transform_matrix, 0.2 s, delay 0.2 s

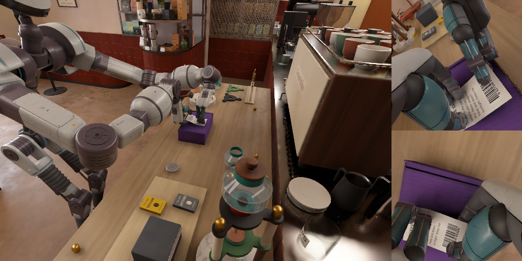R 699 203 108, 36 77 -52, -26 -46 -85, 9, tips 21 39 153, 23 82 154, 9 54 88. L 774 212 95, 1 1 -100, 14 99 1, 24, tips 22 -36 154, 30 -81 154, 6 -81 154. Base. Camera 853 -776 693, -9 82 -57, 99 12 1
right matrix: 0.896 -0.261 0.360 0.699 -0.443 -0.455 0.772 0.203 -0.037 -0.851 -0.524 0.108; gripper: 0.009; thumb: 0.021 0.039 0.153; index: 0.023 0.082 0.154; middle: 0.009 0.054 0.088
left matrix: -0.990 0.141 0.012 0.774 0.141 0.990 0.011 0.212 -0.011 0.012 -1.000 0.095; gripper: 0.024; thumb: 0.022 -0.036 0.154; index: 0.030 -0.081 0.154; middle: 0.006 -0.081 0.154
base: 0.000 0.000 0.000

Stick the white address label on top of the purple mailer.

right matrix: 0.895 -0.263 0.360 0.699 -0.444 -0.458 0.771 0.201 -0.038 -0.850 -0.526 0.107; index: 0.023 0.080 0.155; middle: 0.009 0.054 0.092
left matrix: -0.990 0.140 0.007 0.774 0.140 0.990 0.002 0.212 -0.007 0.003 -1.000 0.087; gripper: 0.025; index: 0.029 -0.081 0.155; middle: 0.006 -0.081 0.155
